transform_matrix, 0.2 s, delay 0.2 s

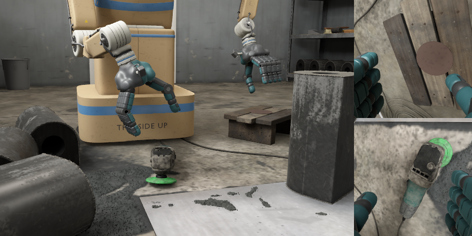R 610 -34 189, 9 40 -91, 11 -91 -39, 125, tips 0 -77 180, 43 74 184, 14 74 184, -14 74 184, -43 74 184. L 239 543 244, 38 18 -91, -88 -22 -41, 113, tips 0 71 180, 43 -68 183, 14 -68 183, -14 -68 183, -43 -68 183. Camera 1699 -267 408, -94 27 -20, 27 96 1
right matrix: 0.990 0.115 0.086 0.610 0.071 -0.914 0.399 -0.034 0.124 -0.389 -0.913 0.189; gripper: 0.125; thumb: 0.000 -0.077 0.180; index: 0.043 0.074 0.184; middle: 0.014 0.074 0.184; ring: -0.014 0.074 0.184; little: -0.043 0.074 0.184
left matrix: 0.275 -0.883 0.380 0.239 -0.959 -0.223 0.175 0.543 -0.070 -0.413 -0.908 0.244; gripper: 0.113; thumb: 0.000 0.071 0.180; index: 0.043 -0.068 0.183; middle: 0.014 -0.068 0.183; ring: -0.014 -0.068 0.183; little: -0.043 -0.068 0.183

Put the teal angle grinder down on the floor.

right matrix: 0.990 0.115 0.086 0.610 0.071 -0.914 0.399 -0.034 0.124 -0.389 -0.913 0.187; thumb: 0.000 -0.077 0.181
left matrix: 0.275 -0.883 0.380 0.239 -0.959 -0.224 0.175 0.543 -0.070 -0.413 -0.908 0.244; gripper: 0.112
